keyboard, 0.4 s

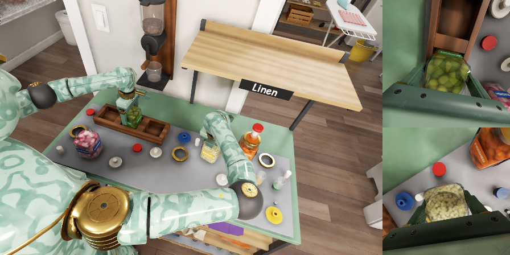R 174 719 527, 14 96 22, 85 0 -53, 80. L -204 709 665, 0 100 0, -32 0 -95, 92. Base. Camera 802, 8 75 65, 99 -11 0

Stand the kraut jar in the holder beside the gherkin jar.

R> a25 r40 s3 q2 x10 L> a9 r71 s11 q11
